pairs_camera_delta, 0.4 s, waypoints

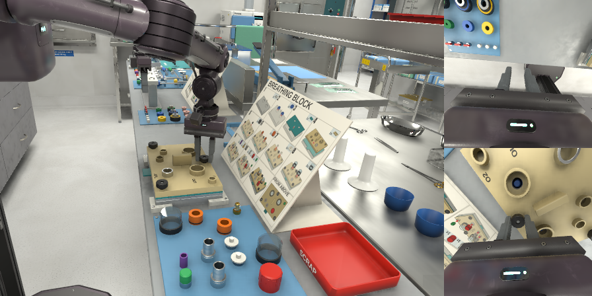R -51 26 939, -5 91 40, -98 -12 13, 27. L -287 -222 1210, -5 91 40, 28 40 -87, 27. Base. Camera 1321, 6 -91 -40

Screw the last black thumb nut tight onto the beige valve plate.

R: position x=-1 y=+0 z=+0 rotation rx=-1.8 ry=+27.2 rz=+12.0 grip=-26 | L: position x=+0 y=+0 z=+0 | base forward=+0 left=+0 turn_left=+0.0
